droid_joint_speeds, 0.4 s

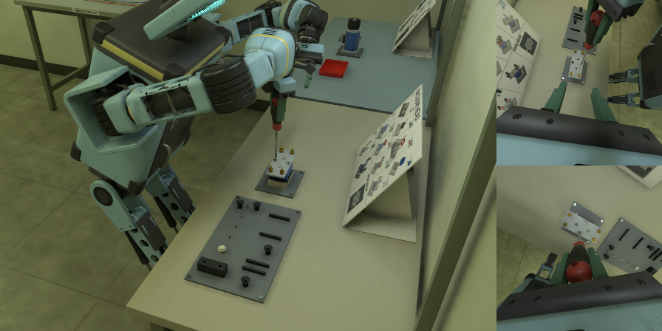R joints 136 9 -93 102 113 -85 50, 376 38 237, -1 2 -100, 67 -74 -2, 33. L joints 116 72 -76 123 126 -71 -39, 388 205 262, 0 -66 -75, -100 0 0, 46. Torso joints 439. Base. Camera 694 -1068 856, -28 77 -57, 94 35 1

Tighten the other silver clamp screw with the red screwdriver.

[-0.20, 0.01, 0.23, -0.01, -0.17, -0.23, -2.13, 1.00, 0.02, 0.00, 0.01, 0.00, 0.01, -0.01, 0.01, 0.58, -0.006, 0.000, 0.000, 0.000]
